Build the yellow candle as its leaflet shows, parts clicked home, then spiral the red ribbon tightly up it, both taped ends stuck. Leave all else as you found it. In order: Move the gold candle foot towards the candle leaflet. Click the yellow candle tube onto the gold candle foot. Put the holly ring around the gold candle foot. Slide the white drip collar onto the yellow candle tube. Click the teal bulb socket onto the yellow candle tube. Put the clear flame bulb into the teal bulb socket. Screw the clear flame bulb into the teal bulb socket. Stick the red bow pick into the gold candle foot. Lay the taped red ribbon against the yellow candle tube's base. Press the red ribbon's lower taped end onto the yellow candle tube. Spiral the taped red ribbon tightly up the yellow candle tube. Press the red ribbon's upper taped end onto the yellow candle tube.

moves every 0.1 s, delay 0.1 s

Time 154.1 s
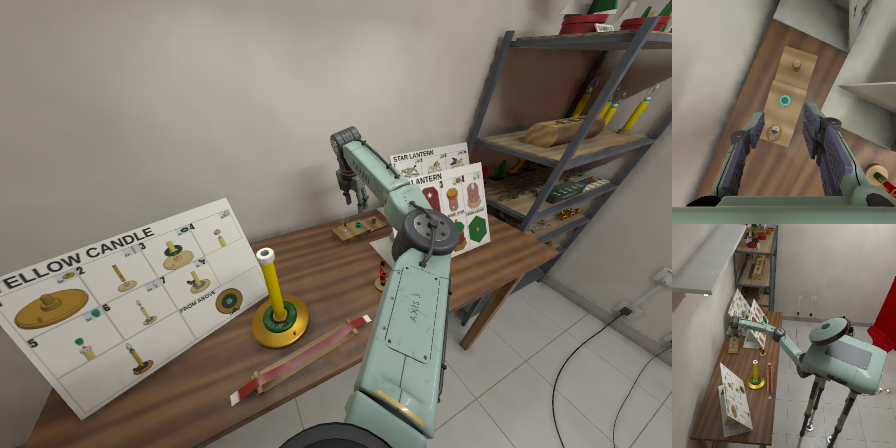C536 R519606426519595524573503432050e532566328

R505512510498506500500
R503507505500503499500
R502504503500502499500
hold
hold
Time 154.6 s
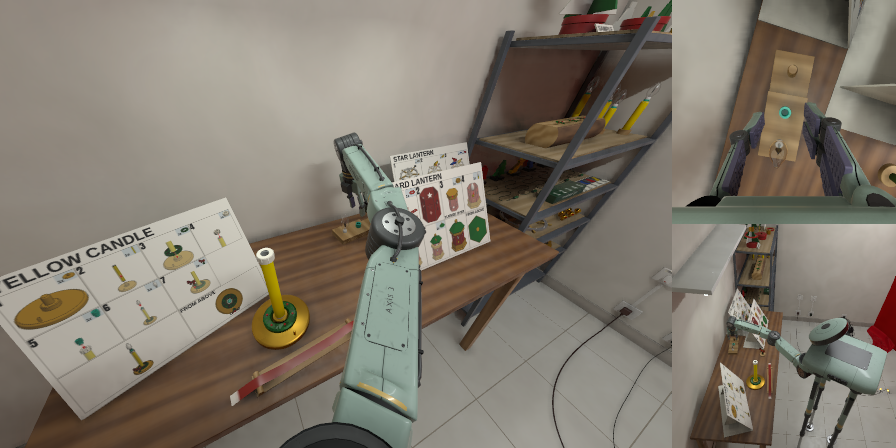C536 R521611430521596519566500425050e525568331

hold
hold
hold
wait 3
R501514501500500500486
R503527501
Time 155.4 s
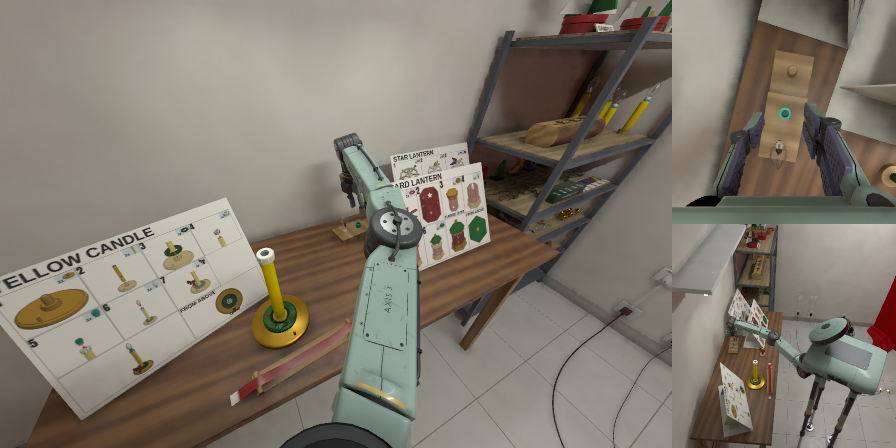C536 R521612430521596519567500425049e526569331

R503534501
R502532501
R500526501e503510500
R500517501
R500507500
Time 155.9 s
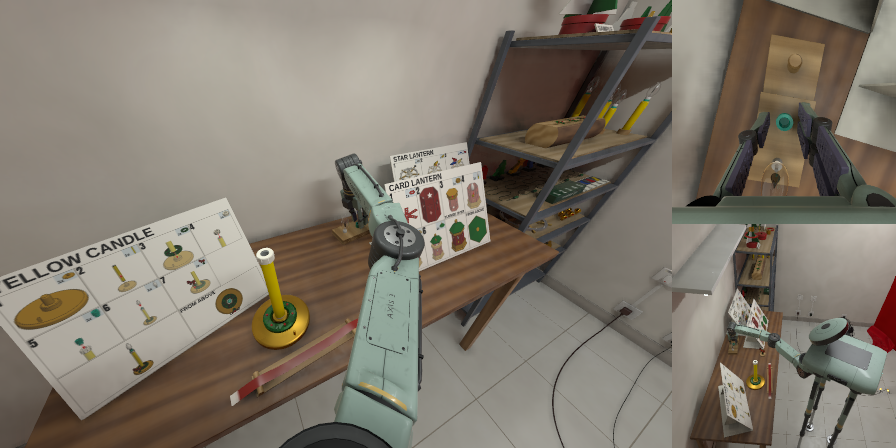C536 R522627431521596519567500425036e528576331

hold
hold
R500499500500500501464
hold
R501500500500500500500
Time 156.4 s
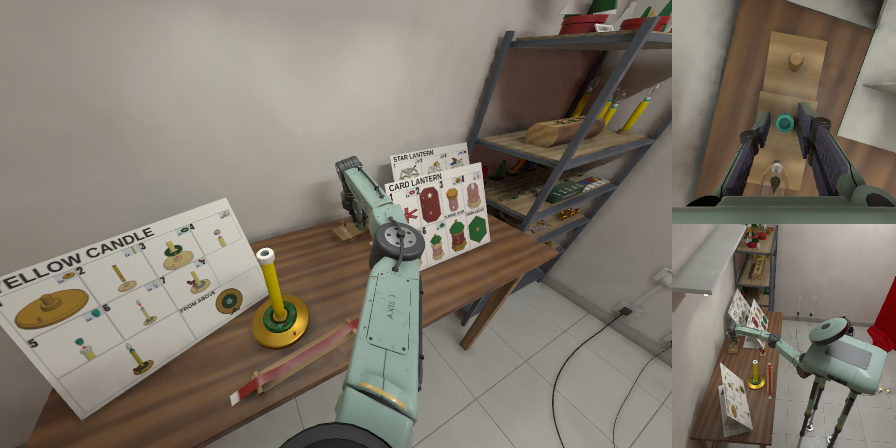C536 R522628430520596519567501425028e529576331

hold
hold
hold
hold
hold
